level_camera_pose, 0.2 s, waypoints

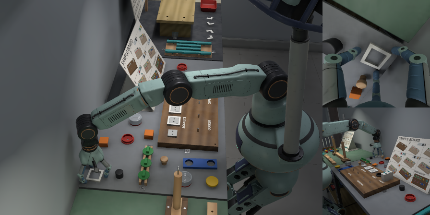R -264 1214 1035, 0 100 0, -99 0 16, 80, tips 0 -48 147, 42 24 147, -42 24 147. Base. Camera 1982, 0 64 77, 100 0 0
R434804509500600500401500516080t500500500i500500500m500500500 B500500500

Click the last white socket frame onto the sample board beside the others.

R434804509500600500401500516072t500505500i496498500m504498500
